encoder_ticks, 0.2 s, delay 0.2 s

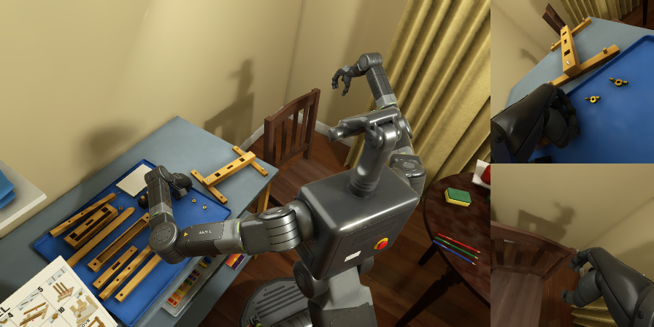R joints 74 43 -29 57 49 -83 -3, 634 -465 259, -1 0 -100, 100 -2 -1, 46, tips 15 17 124, 23 77 126, 6 78 126, -10 40 66, -21 39 59. L joints 47 53 -50 72 96 -60 -58, 516 335 0, 0 0 -100, -51 86 0, 1, tips 18 -34 105, 19 -57 108, 6 -44 67, -9 -40 60, -21 -40 54. Torso joints 300. Base. Camera -372 569 1137, 61 -35 -72, -43 -90 7
2890,2534,1722,2693,2610,1107,2010,46,15,17,124,23,77,126,6,78,126,-10,40,66,-21,39,59,2578,2649,1481,2872,3139,1360,1388,1,18,-34,105,19,-57,108,6,-44,67,-9,-40,60,-21,-40,54,300,0,0,2048

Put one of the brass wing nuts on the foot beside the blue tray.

2851,2533,1729,2760,2616,1097,2056,47,15,16,124,23,78,125,6,78,126,-10,40,65,-21,39,59,2586,2661,1483,2896,3134,1354,1419,0,18,-35,104,19,-54,106,6,-45,65,-10,-41,58,-21,-41,53,300,0,0,2048
